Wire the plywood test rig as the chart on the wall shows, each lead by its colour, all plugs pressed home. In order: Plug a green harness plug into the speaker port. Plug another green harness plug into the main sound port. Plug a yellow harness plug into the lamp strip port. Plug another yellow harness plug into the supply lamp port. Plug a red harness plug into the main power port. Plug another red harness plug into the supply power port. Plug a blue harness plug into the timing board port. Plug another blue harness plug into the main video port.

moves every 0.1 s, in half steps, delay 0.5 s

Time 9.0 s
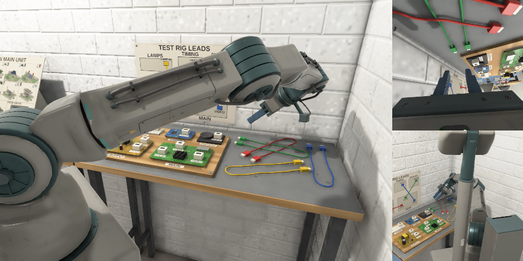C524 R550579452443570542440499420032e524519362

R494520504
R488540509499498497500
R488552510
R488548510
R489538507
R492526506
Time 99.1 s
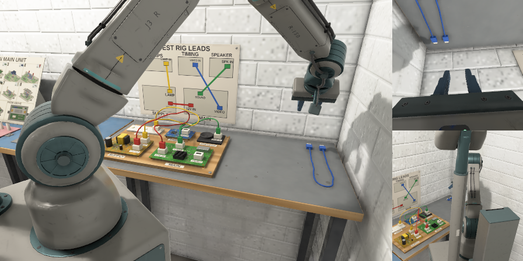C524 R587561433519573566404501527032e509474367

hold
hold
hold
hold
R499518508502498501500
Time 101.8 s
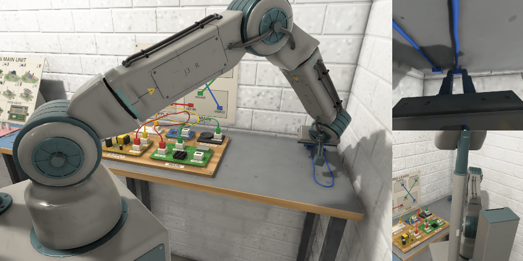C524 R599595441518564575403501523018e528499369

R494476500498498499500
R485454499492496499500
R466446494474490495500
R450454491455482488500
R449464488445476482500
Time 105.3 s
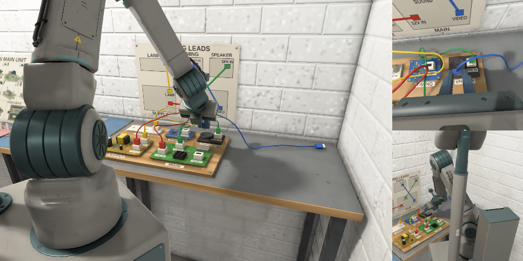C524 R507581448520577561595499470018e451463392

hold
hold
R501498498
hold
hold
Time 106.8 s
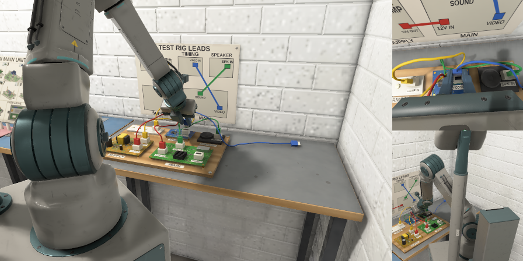C524 R493584464520577561595499470018e440468398

R497498490503500499500
R497498490
R496500492
R499504496
R501510498
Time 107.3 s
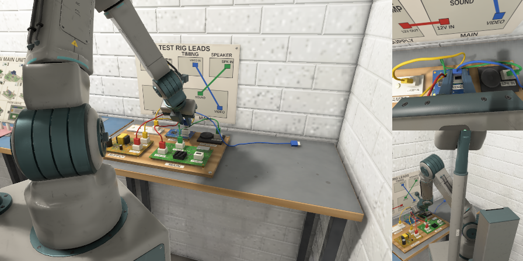C524 R493584464520577561595499470018e440468398

R500512500
R500512500
R500510500
R500512500
R500516500
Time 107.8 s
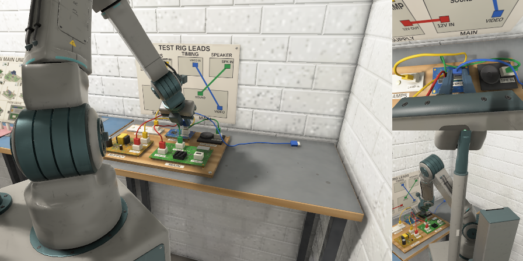C524 R492585462521576562595499470018e438468398

R502520501
R502520501
R500520500
R500522500
R500524500
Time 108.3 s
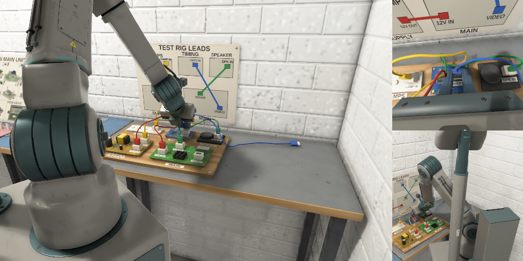C524 R492587462521575562595499470018e437470400

R502502501497500501500
hold
hold
hold
hold
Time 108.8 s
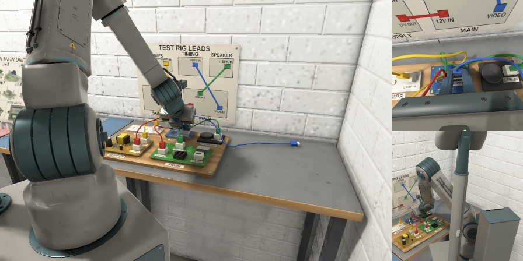C524 R492588462521574563595499470018e436471403

hold
R500500500
hold
hold
hold
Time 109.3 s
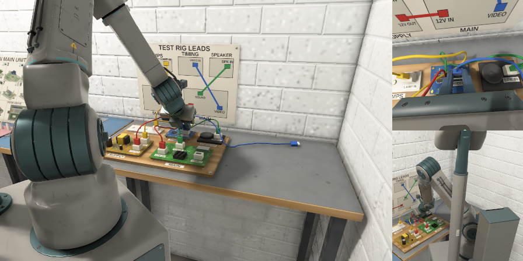C524 R492588462520575563595499470018e437471402

R500500500500500500511
hold
hold
hold
hold
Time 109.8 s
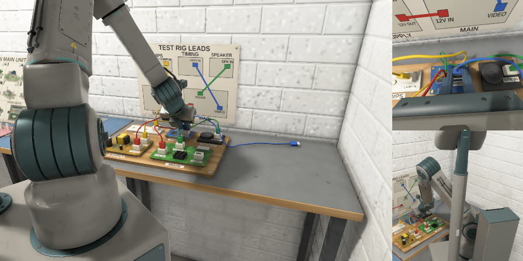C524 R492588462521575563595499470018e437471402

R498486489
R493468472498500499500
R493442455499502502500
R499422442501504503503
R531418449510518514500
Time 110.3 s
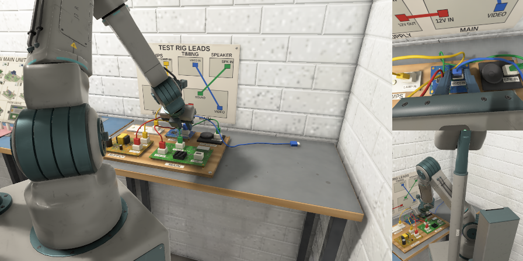C524 R492588462521575562595499470029e437471402

R566426469522538529511
R587448489528556540500
R583468500534564546500
R578480502538566548500
R576486502538566548500
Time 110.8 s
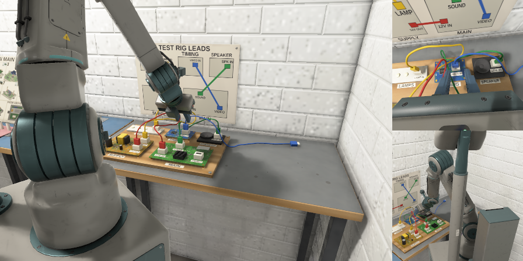C524 R492574452521575563594501467029e439460387

R576490502538566548500
R574494501539566546500
R572496500541564545500
R573498498541564545500
R573498497541566545500
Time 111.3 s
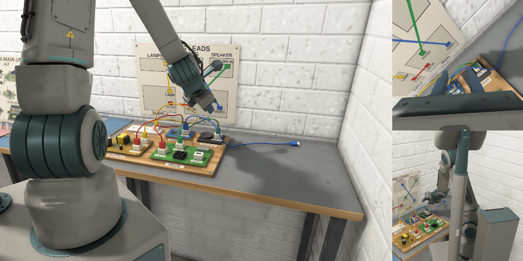C524 R513564449530564571555548432040e452455377

R571498498542566543500
R568498495543564541500
R568500495545564541500
R568502493545564540500
R566504494543566539500
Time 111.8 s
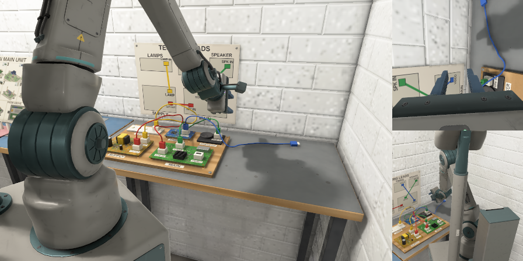C524 R531562449547554570493581442040e460458383

R563510495543566539500
R564512493546566538500
R563518491547566536500
R558522493547566536500
R556530492547566536500
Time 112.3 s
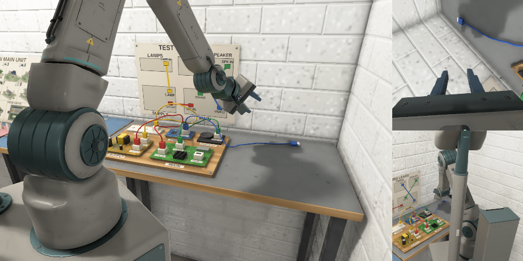C524 R550562447566549557440580500040e466462389

R558538493545566533500
R560552494540558529500
R558566499534548523500
R547564498522532514500
R529552502510514508500
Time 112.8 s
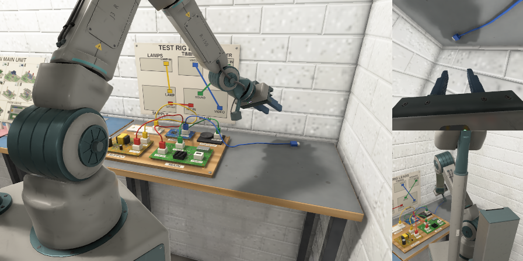C524 R568567446577555532443537573040e470469397

R515530501
R506512500
hold
hold
R506516502504508499500
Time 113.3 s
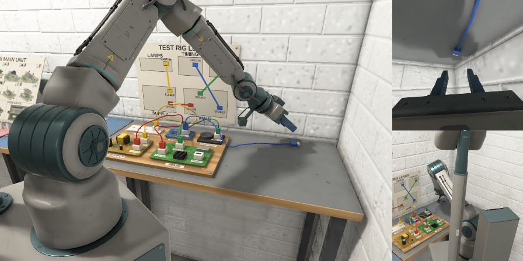C524 R581581445575564518475502597040e476485410

R513534505510514497500
R514544507510514497500
R516542504509512499500
R515534501506508500500
R510524501
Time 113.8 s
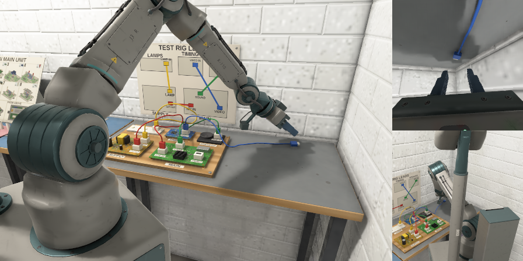C524 R584585445575564517477500597040e479487411

R506514502
R502508501
R502504501
hold
hold
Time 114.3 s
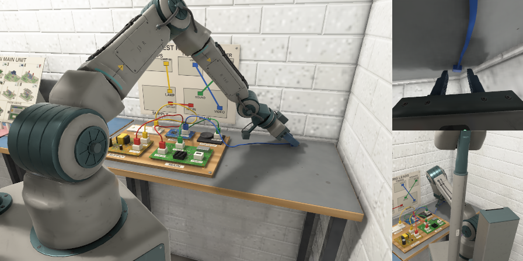C524 R587595446577562514488493599040e483496416

R501500498500500500460
hold
R502500501
hold
R500498500
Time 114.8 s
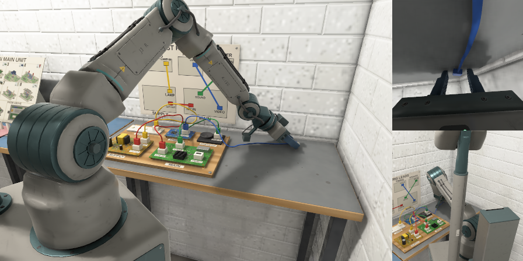C524 R588597447577562514488493599040e484498416

R500488500
R500476500
R500466500
R498464499
R500476500
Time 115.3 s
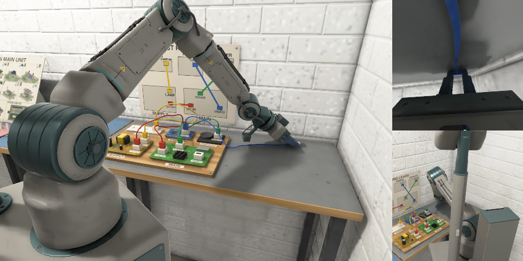C524 R588597447577562514488493599018e485498416

hold
hold
R501500498
hold
R498496499
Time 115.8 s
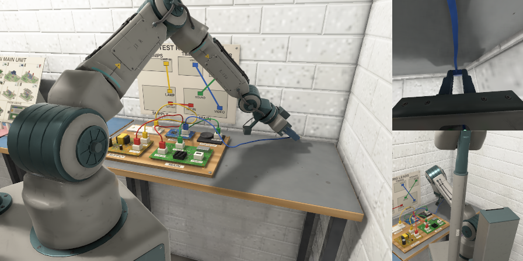C524 R588590446577562514488493599018e481495416

R494478498
R487456495499498504500
R464442489495488513500
R441438485491478524500
R431446479487470536500
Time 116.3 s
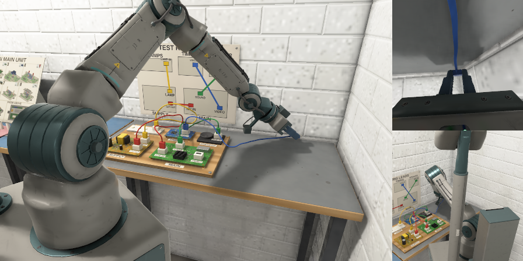C524 R588589446577562514488493599018e480495416

R422460481483462543500
R417474477479460546500
R415482472477460547500
R411492470471458545500
R409496470469458544500
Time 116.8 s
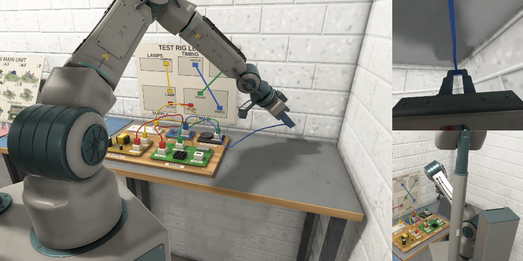C524 R579576444567572519477495597018e472485412

R406500466466458543500
R407502463464460542500e498504506
R408502461461460539500e493512514
R409502459457460536500e487514519
R409502459454460533500e481518523
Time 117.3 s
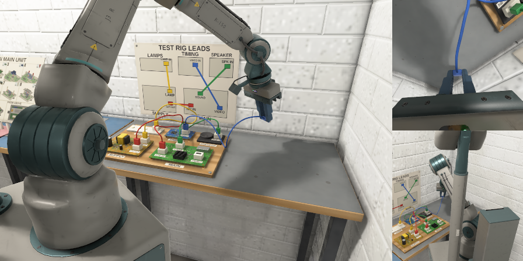C524 R556571437524595518444499583018e468473403

R409502457451460529500e473520527
R408506454449462524500e462522529
R408510454451466519500e451522529
R415524459461474514500e450522527
R427536467474482508500
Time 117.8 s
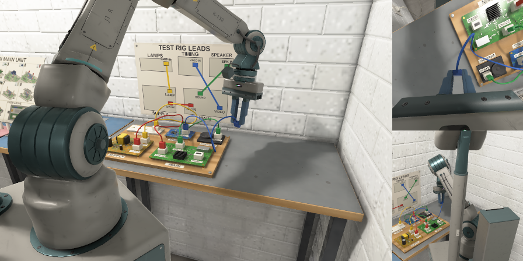C524 R531570427488598485419499558018e466474403

R454544479486490503500
R480540491
R494526498497500501500
hold
hold
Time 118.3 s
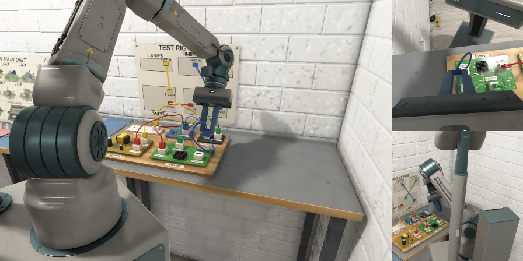C524 R508574416482581445405501532018e456479410

hold
hold
R501504503
R503508503
R503510503497500501500
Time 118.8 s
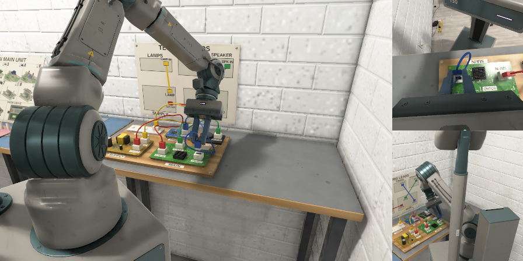C524 R503581415483578440404501530018e453482414

R501508504
R501508504497502501500
R501510504
R501510503
R500510500
R500512500
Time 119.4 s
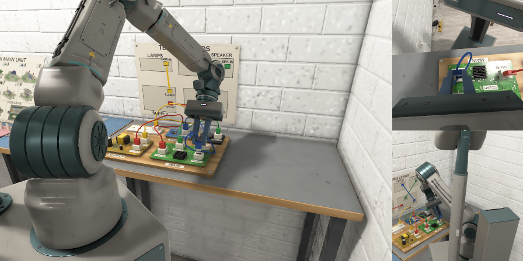C524 R504582415482578440404501529018e453484415

R500516500
R500518500500500500500
R501522498
R502500501500500500500
R497498503
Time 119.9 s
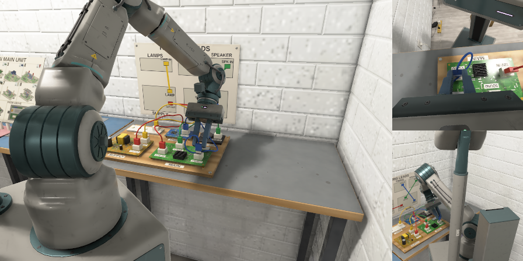C524 R504584416481577439405501530018e454486416

hold
hold
hold
hold
hold
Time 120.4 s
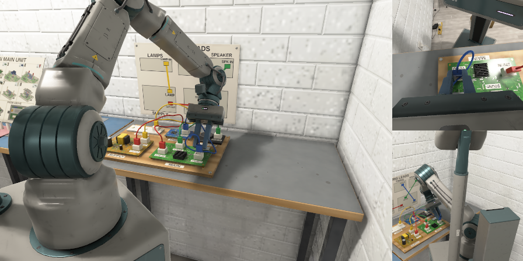C524 R504585416481576437405501530018e455487417

R501498498503500499500
R501496498
R499494497
hold
R500502500
R500506500
R500510500
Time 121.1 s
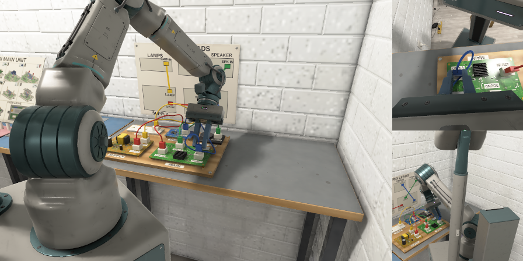C524 R504585416481576438405501530018e455486416

R500512500
R499514497
R499514497
R499518497
R499520497
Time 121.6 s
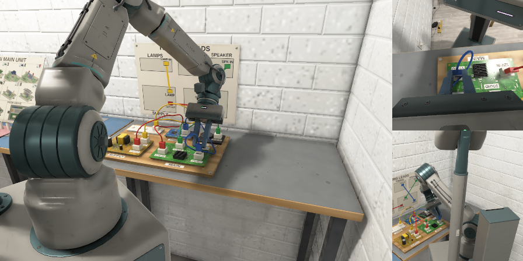C524 R504585416481577439405501530018e455486416

R499520497
R499522497
hold
R500500500500500500500
hold
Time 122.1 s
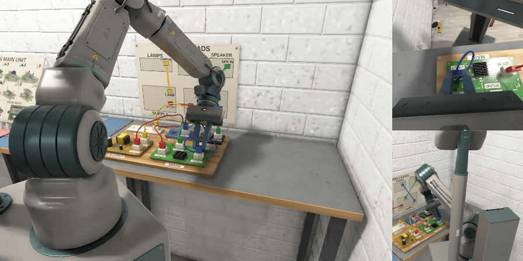C524 R504586416481577438405501530018e455487417

R500500500503500499500
hold
hold
hold
R501500498500500500511
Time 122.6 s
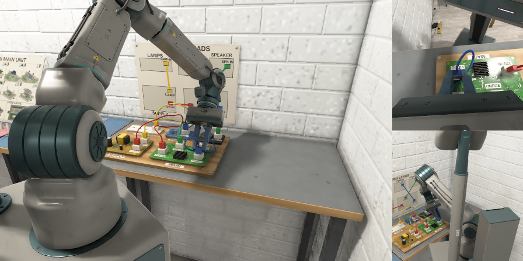C524 R504587416481576438405501530018e456488418

hold
hold
hold
R501496503
R504484512
R507472522
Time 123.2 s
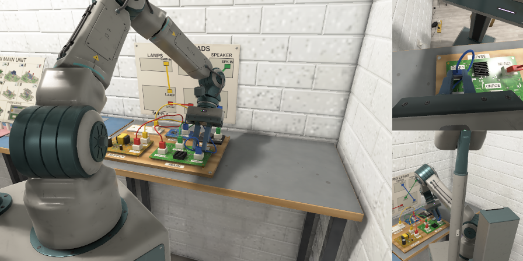C524 R504587416481577438405501530018e455487417

R508464526
R508460526
R506452524
R505438517
R500416500e487462470
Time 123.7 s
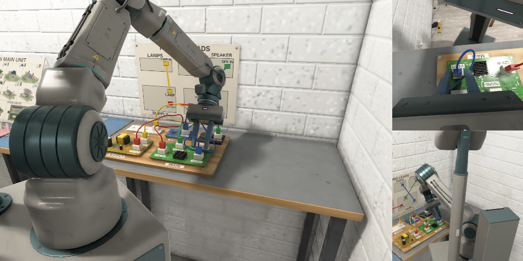C524 R504585418481577438405501530029e456487417

R494400481e479448457
R486402461e478438443
R485418452500498500540e481440440
R488438457499500502540e486454450
R491460471499500502540
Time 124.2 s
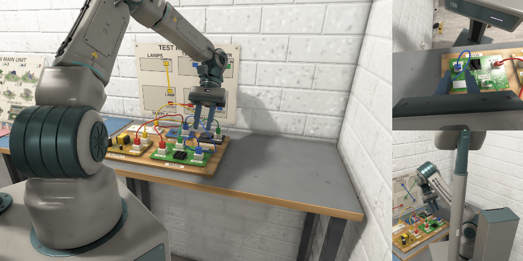C524 R506571424481577439405501530029e456483414

R496482488498500499523
R499496497498500499500
hold
hold
hold
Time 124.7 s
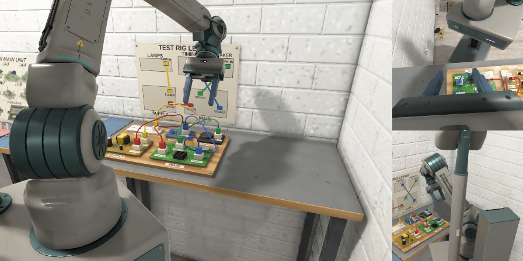C524 R503550415481577439405501530062e451469400

hold
hold
hold
hold
hold
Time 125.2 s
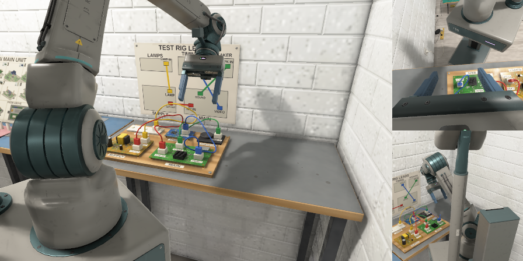C524 R502548413481577439405501530085e451467399

hold
hold
hold
hold
hold
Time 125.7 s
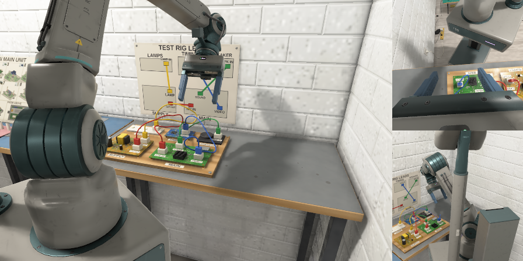C524 R502548413481577438405501530085e451467399

done
